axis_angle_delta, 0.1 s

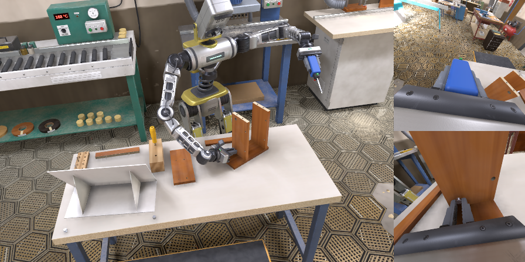R 454 -118 39, -11 93 -35, 99 12 0, 12. L 502 339 405, 82 -40 -41, -44 -90 0, 42. Base. Camera 1516 -858 1194, -70 35 -62, 49 87 -7

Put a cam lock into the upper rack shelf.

right position: 0.0 0.1 0.1; rotation: -0.11 -0.99 0.00 0.5; gripper: 2.4
left position: -0.1 0.0 0.1; rotation: -0.37 -0.93 -0.02 0.1; gripper: 3.2
base: 0.0 0.0 0.0
